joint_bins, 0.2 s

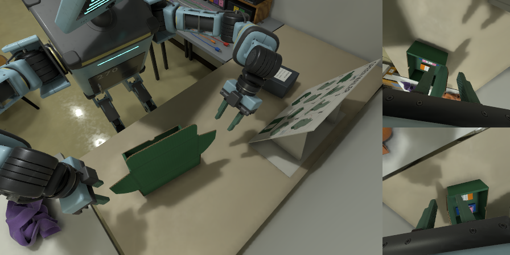R joints 147 47 -102 83 114 -89 -46, 583 -281 194, 1 21 -98, -99 14 2, 40. L joints 128 30 -77 70 111 -88 -46, 624 126 182, -5 -48 -88, 100 1 -6, 47. Torso joints 282. Base. Camera 862 -187 714, -45 34 -83, 63 77 -3

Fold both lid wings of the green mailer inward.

129 128 128 129 128 128 129 92 130 116 124 102 136 124 93 102 128 128 128 128
